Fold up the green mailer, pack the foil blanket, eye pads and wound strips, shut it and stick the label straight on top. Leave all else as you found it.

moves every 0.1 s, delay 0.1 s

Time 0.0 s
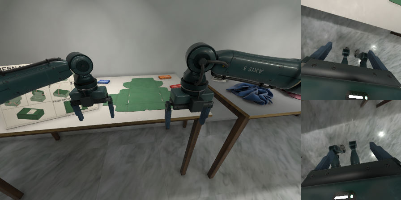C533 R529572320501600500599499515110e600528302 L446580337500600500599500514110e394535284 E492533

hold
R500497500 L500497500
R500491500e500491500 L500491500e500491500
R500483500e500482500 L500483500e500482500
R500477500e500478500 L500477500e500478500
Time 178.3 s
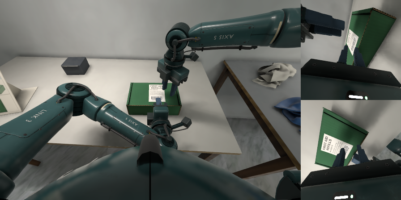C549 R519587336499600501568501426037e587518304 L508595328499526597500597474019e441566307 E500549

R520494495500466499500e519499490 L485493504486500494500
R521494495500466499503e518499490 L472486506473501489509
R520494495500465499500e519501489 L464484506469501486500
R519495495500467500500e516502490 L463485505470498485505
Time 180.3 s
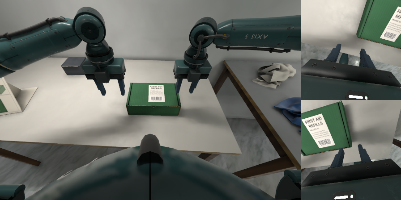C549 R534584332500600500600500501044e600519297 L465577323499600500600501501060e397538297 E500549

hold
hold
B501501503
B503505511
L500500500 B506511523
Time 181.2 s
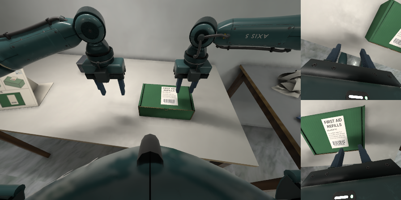C549 R534583332500600500600500501044e600519297 L465577323499600500600501501060e397538297 E500549

B516532569
B517534574
B518535577
B518535577
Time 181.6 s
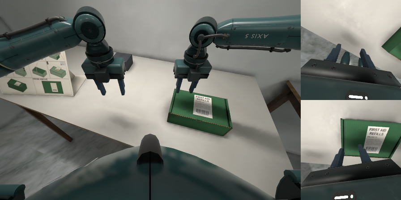C549 R534583332500600500600500501044e600519297 L466577323499600500600501501060e397538297 E500549

B518534575
B517533571
B516530566
B514527558
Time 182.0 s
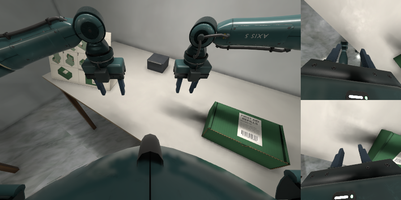C549 R534583332500600500600500501044e600519297 L466577323500600500600500501060e397538297 E500549

B512522549
B510517539
B507512529
B504507516
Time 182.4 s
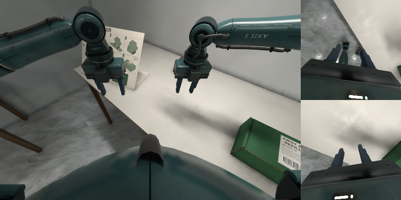C549 R534583332500600500600500501044e600519297 L466577323500600500600500501060e397538297 E500549

hold
hold
R494502508499513506500 B500500500
R486503517497525512500
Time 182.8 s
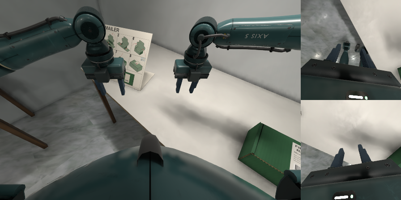C549 R534583332500600500600500501044e600519297 L466577323500600500600500501060e397538297 E500549

R483504521497530514500
R483503520497530514500
R484503520497530515500
R483503521497530515500e501507501
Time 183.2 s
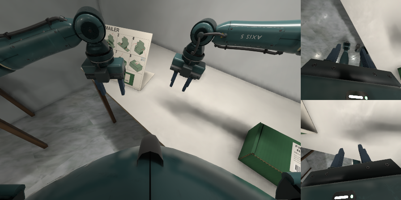C549 R527585340481598500590517460044e600523299 L466577323499600500600501501060e397538297 E500549

R484503521494529514500
R484502521491528515500
R484503521490528516500
R484503520489527516500
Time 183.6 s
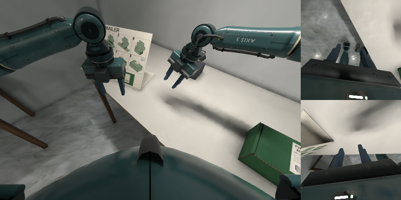C549 R520586349461592504558528424044e599527300 L466577323499600500600501501060e397538297 E500549

R484502520488526516500
R484501521487526516500
R485502521486525516500
R485502520485524516500
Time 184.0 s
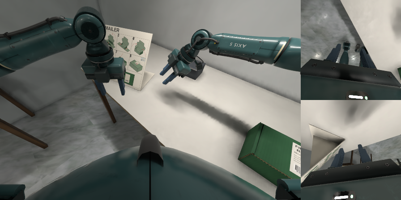C549 R512587358443582507516520403044e597534302 L466577323499600500600501501060e397538297 E500549

R485502520482522516500
R485501520480520517500
R485502520480520517500e488516505
R485502520480519517500e486515506
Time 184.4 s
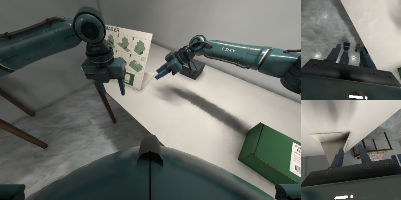C549 R506588367427568509481492402044e593541304 L466577323499600500600501501060e397538297 E500549

R486501520481518517500
R488501518483517515500
R492500512489511509500
R496500505495505504500
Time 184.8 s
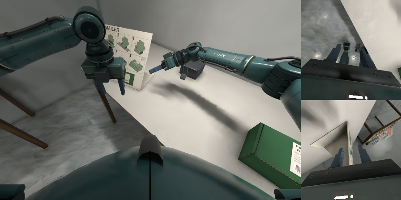C549 R499588376416552513461458418044e587548306 L466577323499600500600501501060e397538297 E500549

hold
hold
R500500500500500500500
hold
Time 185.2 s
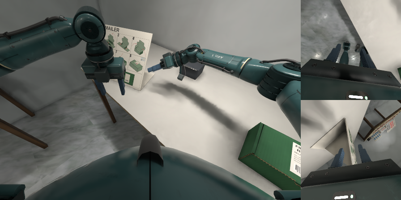C549 R498588377414549514459452422044e586549307 L466577323499600500600501501060e397538297 E500549

R498502501500500500494
R490508503
R481515506500500500489
R478517507
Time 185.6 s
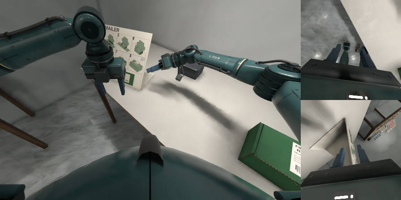C549 R495590378414549514459452422034e584550307 L466577323499600500600501501060e397538297 E500549

R480515506500500500494
R482512504
R485509503
R491505502
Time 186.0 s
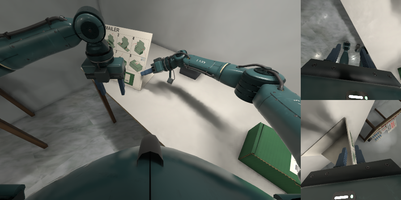C549 R487597380414549514460452422025e574554310 L466577323499600500600501501060e397538297 E500549

R497502501
hold
R500500500500500500476
hold
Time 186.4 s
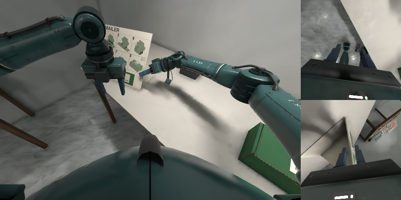C549 R485597381414549514460452422024e571555310 L466577323499600500600501501060e397538297 E500549

hold
hold
hold
hold
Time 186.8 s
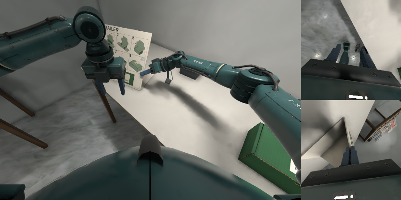C549 R485597380414549514460451422003e571555310 L466577323499600500600501501060e397538297 E500549

hold
hold
R504499497
R509498492
R516498486
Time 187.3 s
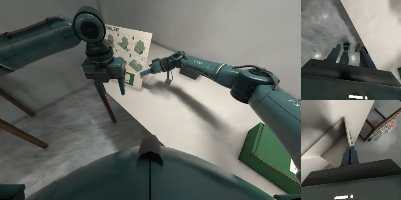C549 R486597380414549514460451423003e572555310 L466577323500600500600500501060e397538297 E500549

R519498481
R521499478
R521499477
R522499478
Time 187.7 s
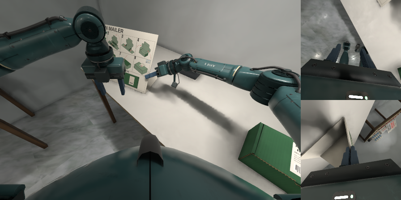C549 R494597372414549515459452423003e586554306 L466577323500600500600500501060e397538297 E500549

R521499478
R521499478
R521499478
R522500478
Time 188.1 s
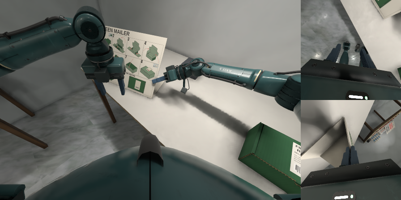C549 R503597363414549515459452423003e599552300 L466577323500600500600500501060e397538297 E500549

R522500478
R522500478
R521500478
R521500478
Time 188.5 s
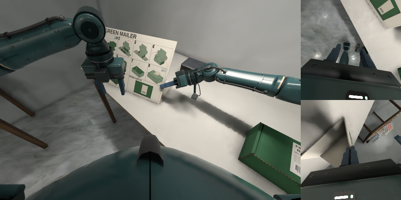C549 R513597353414549514459452422003e609551291 L466577323500600500600500501060e397538297 E500549

R521499478e520493479
R521499479
R521500479
R522500478
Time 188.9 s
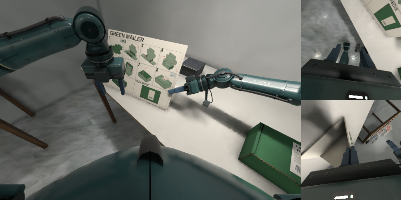C549 R522596344414549515459452423003e618549282 L466577323500600500600500501060e397538297 E500549

R522500478
R521500478
R521500478
R522500478
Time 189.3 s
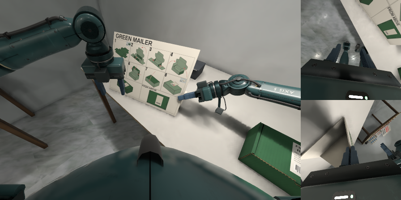C549 R532597334414549515459452422003e625548271 L466577323500600500600500501060e397538297 E500549

R522500478
R521500478
R520500479
R516501484
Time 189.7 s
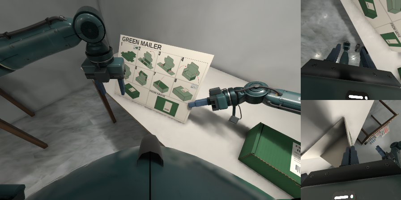C549 R541597325414549514459452422003e631546259 L466577323500600500600500501060e397538297 E500549

R511503489500500500521
hold
R502501498
hold
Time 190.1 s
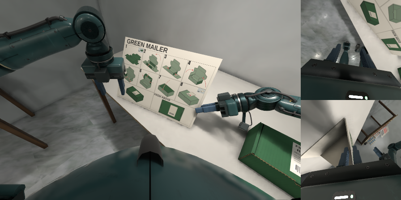C549 R546597320414549515459452422018e633545253 L466577323500600500600500501060e397538297 E500549

hold
hold
R513493498500500500505
R527485495500500500510
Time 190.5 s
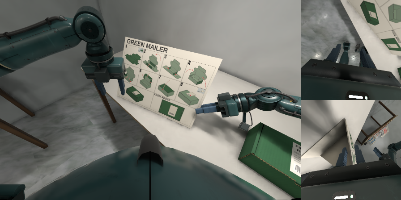C549 R547597319414549514460452422024e633544252 L466577323499600500600501501060e397538297 E500549

R533480494
R531479493500500500515
R524474489
R517469484500500500522
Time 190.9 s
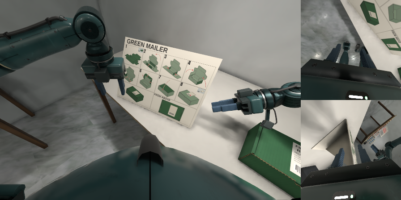C549 R561588317414549515459452422047e634541243 L466577323500600500600500501060e397538297 E500549

R513464481
R510466482
R506479489
hold
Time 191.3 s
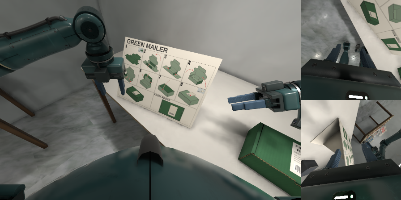C549 R566574309414549515459452422065e635536230 L466577323500600500600500501060e397538297 E500549

R500500500500499500500
hold
hold
hold
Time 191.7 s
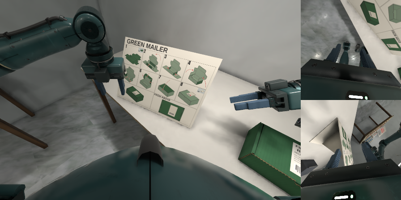C549 R566573309414549514459452422065e635536229 L466577323499600500600501501060e397538297 E500549

hold
hold
hold
hold
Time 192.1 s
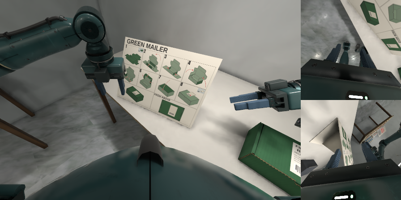C549 R566573309414549514459452422065e635536229 L466577323499600500600501501060e397538297 E500549

hold
hold
hold
hold
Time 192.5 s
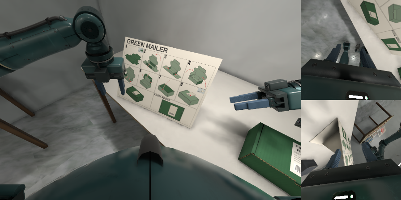C549 R566573309414549514459452422065e635536229 L466577323499600500600501501060e397538297 E500549

done
